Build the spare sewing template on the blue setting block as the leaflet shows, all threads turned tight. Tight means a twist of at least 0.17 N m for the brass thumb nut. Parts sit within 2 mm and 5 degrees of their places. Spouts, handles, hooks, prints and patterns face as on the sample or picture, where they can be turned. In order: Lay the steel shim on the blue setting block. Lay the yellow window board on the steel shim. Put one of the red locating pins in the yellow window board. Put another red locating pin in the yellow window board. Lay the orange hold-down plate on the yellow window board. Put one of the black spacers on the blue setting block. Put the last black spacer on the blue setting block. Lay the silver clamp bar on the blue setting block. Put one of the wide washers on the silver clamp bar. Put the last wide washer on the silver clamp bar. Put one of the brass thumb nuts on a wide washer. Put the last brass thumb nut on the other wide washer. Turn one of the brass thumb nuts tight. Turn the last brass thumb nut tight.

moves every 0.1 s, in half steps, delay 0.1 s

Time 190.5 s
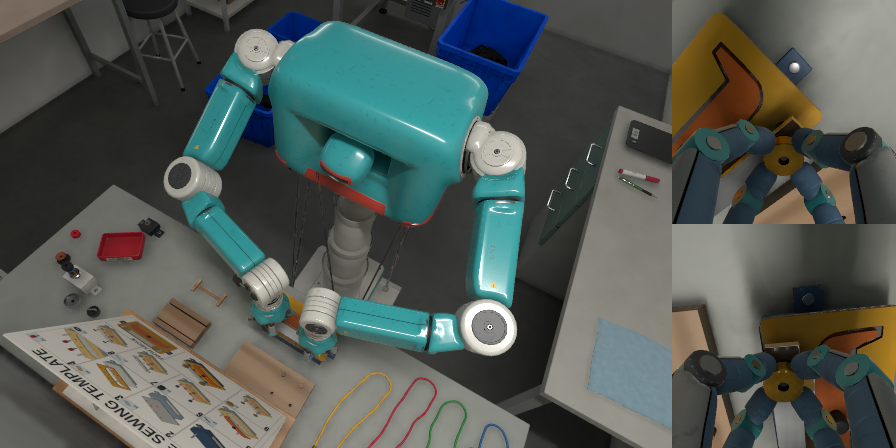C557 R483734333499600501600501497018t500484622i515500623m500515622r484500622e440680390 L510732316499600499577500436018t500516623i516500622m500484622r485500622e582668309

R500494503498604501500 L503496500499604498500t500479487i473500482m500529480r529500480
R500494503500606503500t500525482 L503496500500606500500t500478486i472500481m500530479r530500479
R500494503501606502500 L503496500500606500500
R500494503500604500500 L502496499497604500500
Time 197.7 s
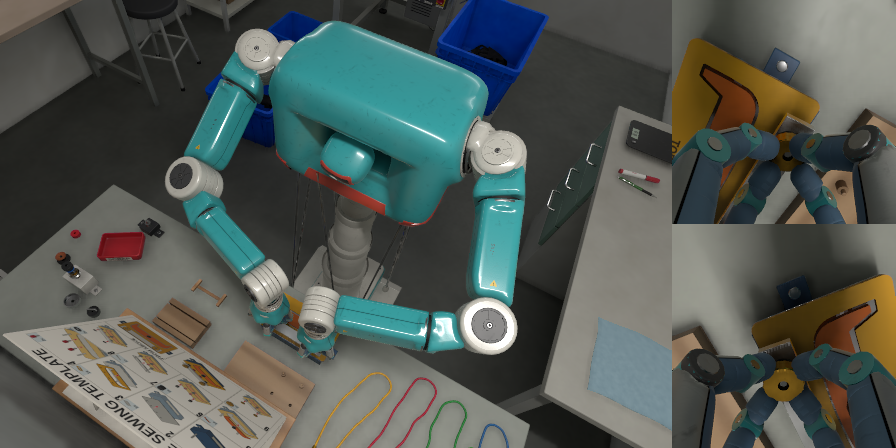C557 R483734333499600502595501470017t500484621i515500621m500514621r485500621e441681390 L510731317499600499556500417013t500514620i513500620m500488620r485500621e581667308

R498496504501608502500 L501504494500606500500
R498496504501586502500 L501504494500584500500
R498496504503558500500 L498504494497558500500
R498496504503544500500 L498504494497542500500
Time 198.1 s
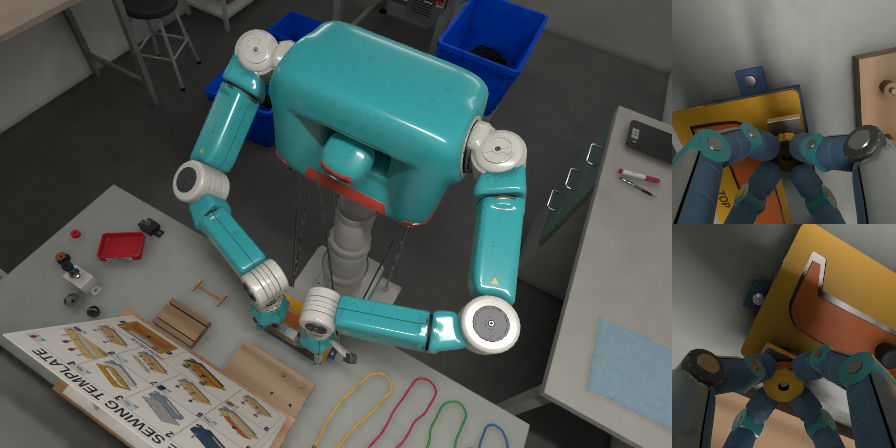C557 R483734333499600502562502422017t500484621i515500621m500514621r485500621e443685391 L510731317500600500500500400013t500514620i513500620m500488620r485500621e581664307

R500498500500490500500 L500498500500490500500
hold
hold
hold
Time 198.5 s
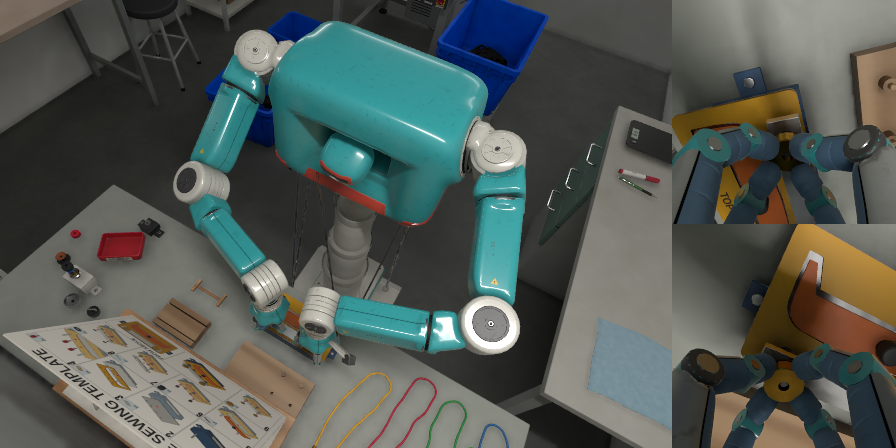C557 R483734332499600502566502425017t500484621i516500621m500514621r485500621e443684391 L510731317500600500504500400013t500514620i513500620m500488620r485500621e581664307

hold
R500498500500522500500 L500498500500520500500
R500498500500542500500 L500498500500538500500
R500498500500532500500 L500498500500530500500
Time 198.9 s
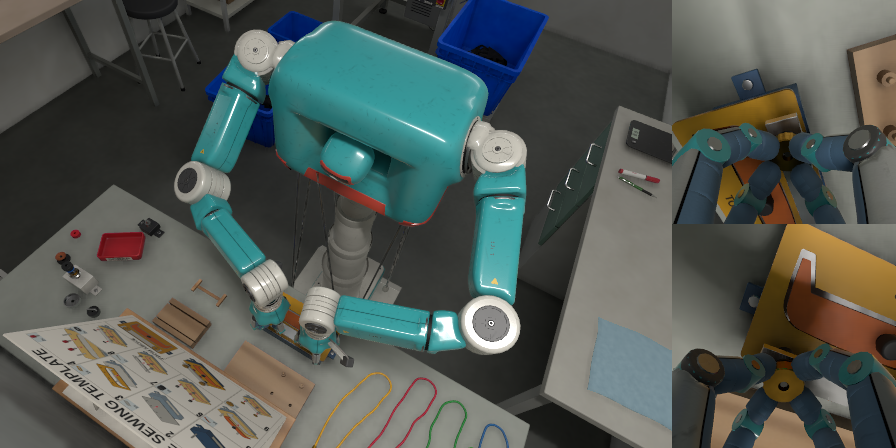C557 R483734332499600502554502416017t500484621i516500621m500514621r486500621e444685392 L510731317500600500490500400013t500514620i513500620m500488620r485500621e581664307

L500498500500514500500
hold
hold
Rt500523485i468499476m501472480r530499479
Rt500508496i487500494m500489495r512500495 Lt500484489i474500480m500524481r528500479
